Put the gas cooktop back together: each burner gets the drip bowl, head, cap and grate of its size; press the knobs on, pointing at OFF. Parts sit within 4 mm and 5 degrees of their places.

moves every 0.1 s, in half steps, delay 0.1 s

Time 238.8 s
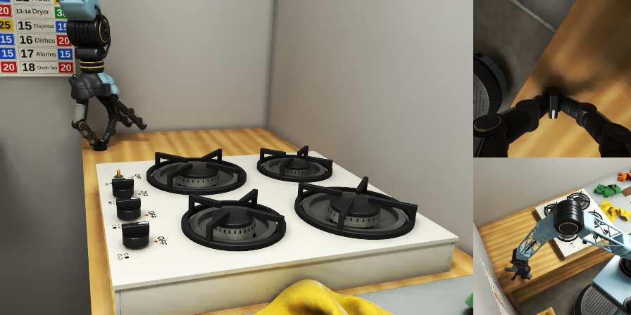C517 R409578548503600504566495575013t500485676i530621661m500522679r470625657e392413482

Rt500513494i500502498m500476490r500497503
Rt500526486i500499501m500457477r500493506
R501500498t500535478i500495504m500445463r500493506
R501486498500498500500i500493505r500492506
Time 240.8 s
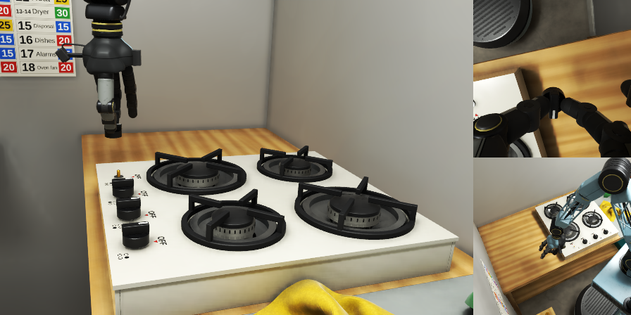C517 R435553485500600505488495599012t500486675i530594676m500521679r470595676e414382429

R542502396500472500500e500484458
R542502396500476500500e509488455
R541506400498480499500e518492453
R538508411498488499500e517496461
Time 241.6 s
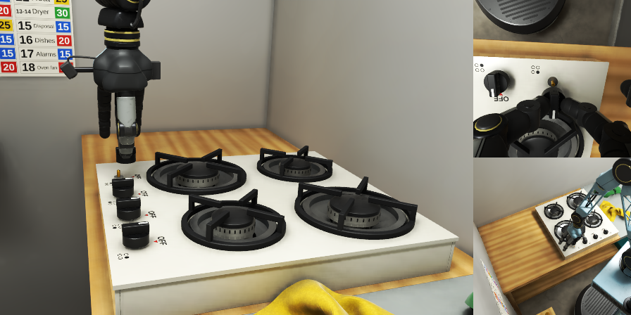C517 R448555453498600505468494595012t500486675i530594676m500521679r470595676e419379415

hold
hold
hold
R502500501
hold
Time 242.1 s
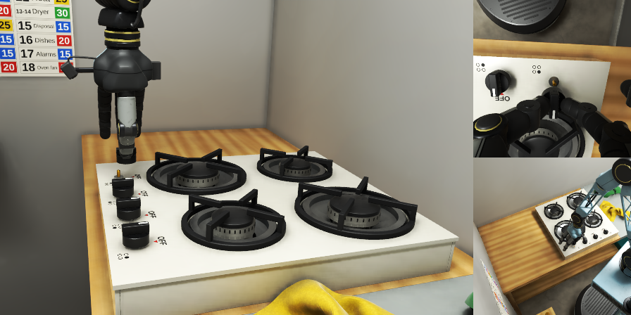C517 R448555453498600505468495595012t500486675i530594676m500521679r470595676e419379415

hold
hold
R490504499
R482510497
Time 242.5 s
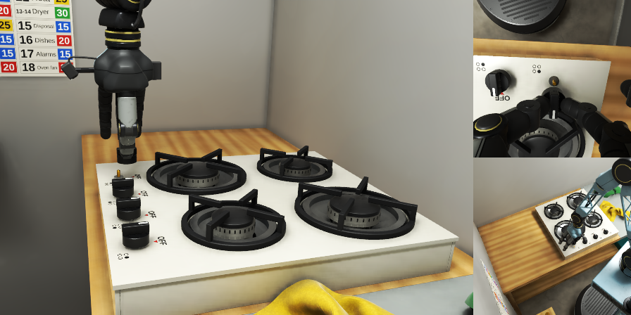C517 R448555453498600505468495595012t500486675i530594676m500521679r470595676e419379416

R480516496
R484518498501502498500
R490518499
R496516499
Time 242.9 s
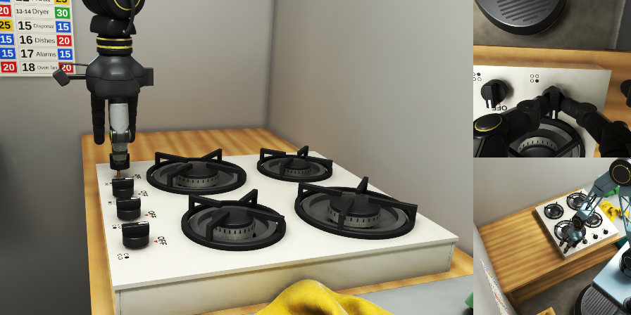C517 R445559453499600505469495595012t500486675i530594676m500521679r470595676e420380419

R500514500
R500514500
hold
hold
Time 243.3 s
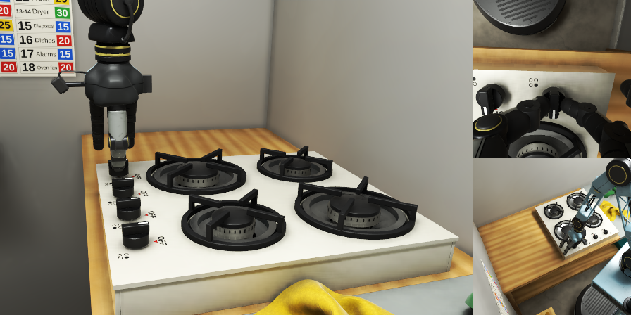C517 R444561453499600505469495595012t500486675i530594676m500521679r470595676e422382421

hold
hold
R502508501
R500516500
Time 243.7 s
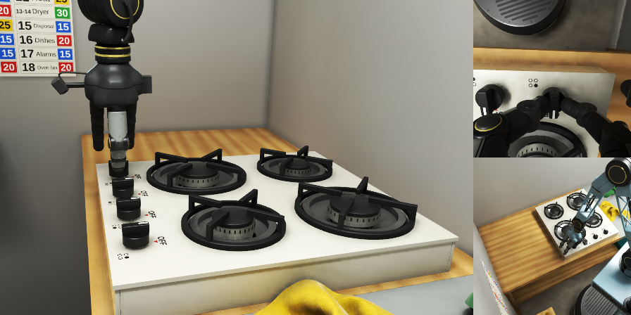C517 R444562453499600505469495595012t500486675i530594676m500521679r470595676e422382421

R502522501
R502524501
R502524501
hold
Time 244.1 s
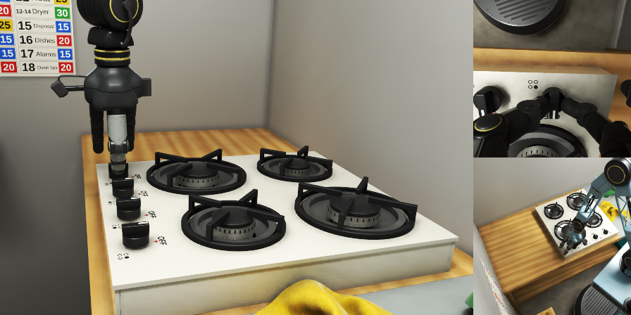C517 R444562453499600506469495595012t500486675i530594676m500522679r470595676e423383422

hold
R501514502
R502506501
R502500501
R502496501
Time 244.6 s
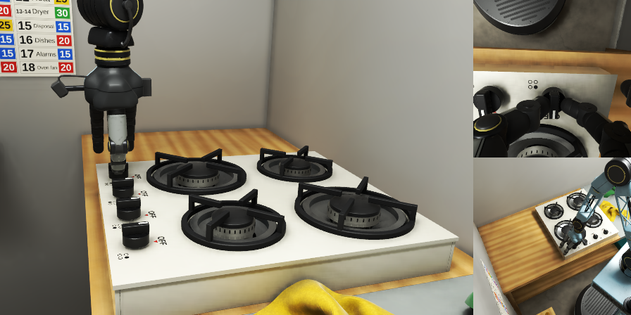C517 R444562453499600505469495595012t500486675i530594676m500522679r470595676e423383421

R502494501
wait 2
Rt500532481i500503499m500448467r500503499
Rt500516491i500514493m500467483r500513493
Rt500497499i500521487m500491496r500521488
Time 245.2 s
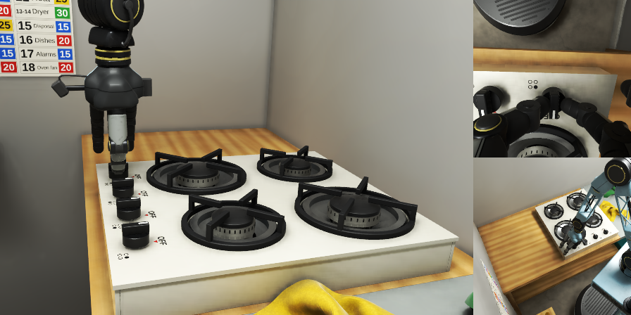C517 R444562453499600505469495595012t500486675i530596676m500521679r470597675e423383421

Rt500489501i500523484m500501499r500525483
Rt500488501i500518487m500502499r500518487
Ri500511492
Rt500496500
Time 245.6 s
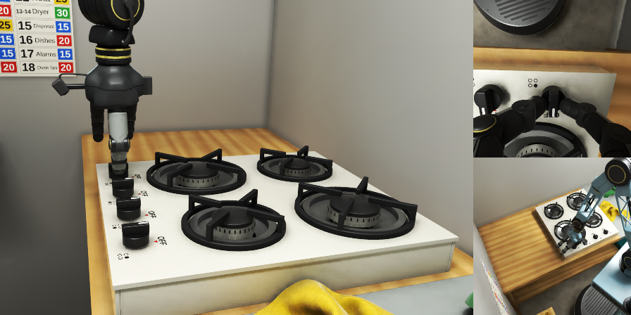C517 R445562453499600505469495595022t500477676i530623659m500522678r470623658e423382421

Rt500499500
R500490500t500501500
R500472500
R500450500t500496500m500504500
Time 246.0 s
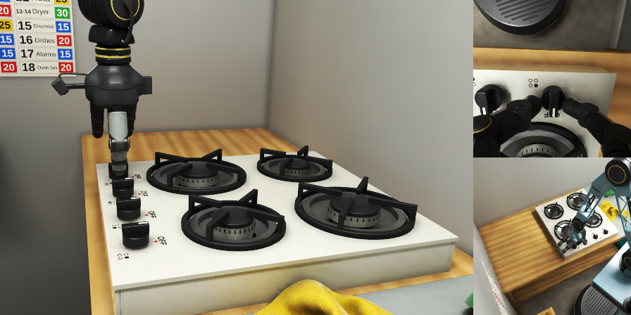C517 R445560453499600505469495595025t500475676i530625657m500523678r470625657e420381419

R498430499t500492500m500508500
R500422500t500489500m500510500
R500424500t500489500m500511500
R500446500t500488500m500511500
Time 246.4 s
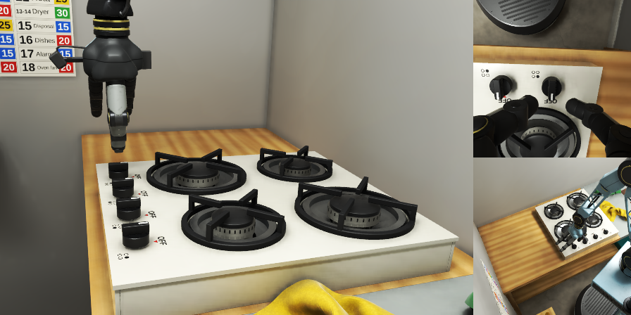C517 R444546453500600505469495595041t500467676i530625657m500531678r470625657e407373408

R500474500t500488500m500512500
Rt500488500m500512500
Rt500488500m500512500
R500500500t500488500m500511500
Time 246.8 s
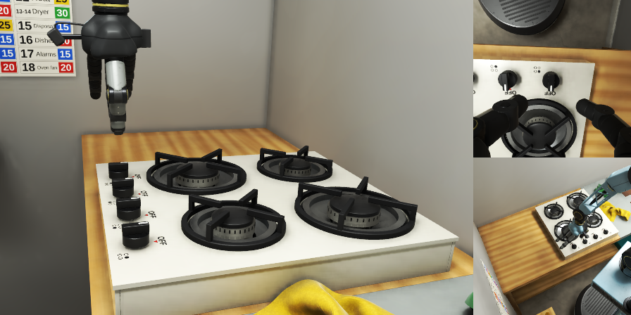C517 R445541453499600505469495595069t500453676i530625657m500546678r470625657e404372406

Rt500488500m500511500
Rt500488500m500511500
Rt500488500m500512500
Rt500487500m500512500
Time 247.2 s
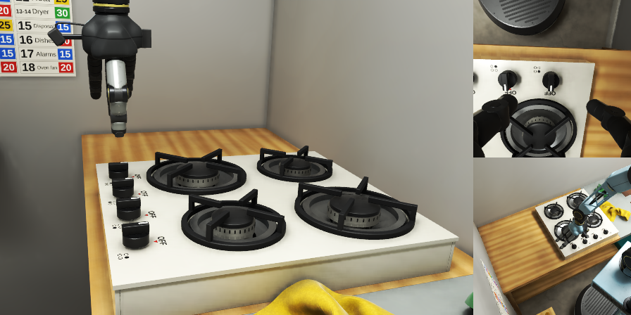C517 R445541453499600505469495595096t500439676i530625657m500559678r470625657e404372406

Rt500487500m500511500
Rt500487500m500511500
Rt500486500m500511500
Rt500488500m500511500
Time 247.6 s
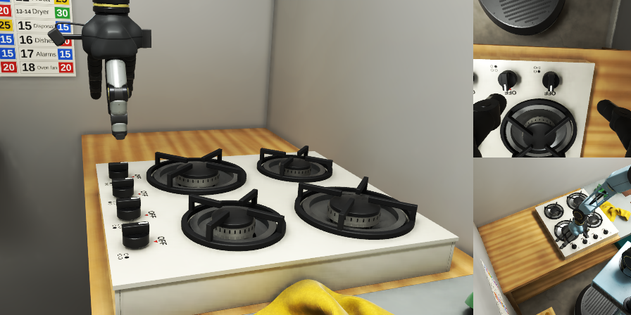C517 R445541453499600505469495595126t500425676i530625657m500574678r470625657e404372406

Rt500490500m500511500
Rt500490500m500511500
Rt500493500
Rt500495499
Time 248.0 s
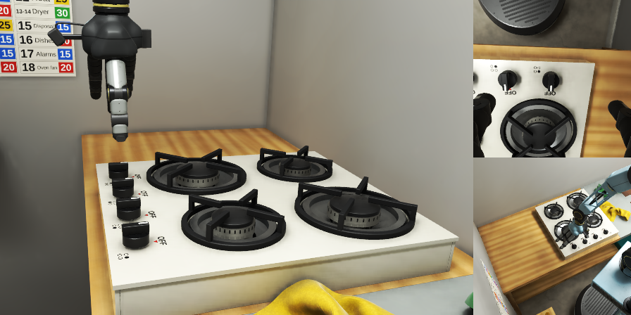C517 R445541453499600505469495595152t500410676i530625657m500589678r470625657e404372406

hold
hold
Rt500499500
hold
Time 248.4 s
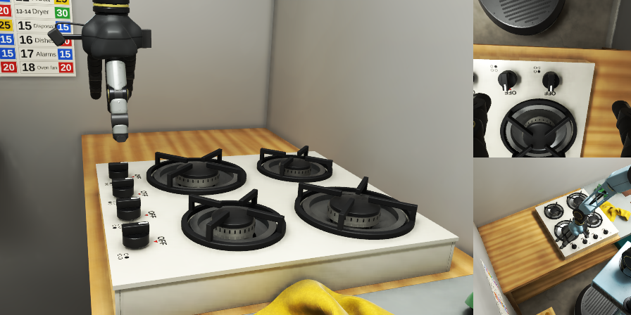C517 R445541453499600505469495595152t500408676i530625657m500591678r470625657e404372406

hold
hold
hold
hold
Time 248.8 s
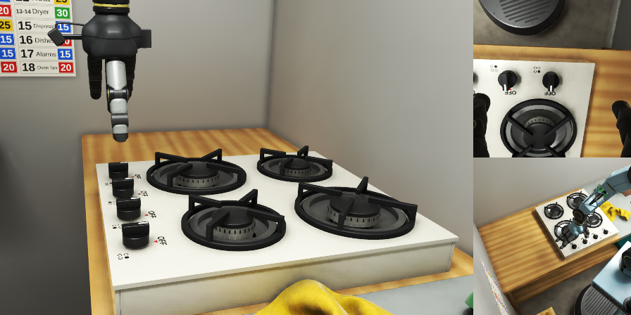C517 R445541453499600505469495595152t500407676i530625657m500591678r470625657e404372406

done
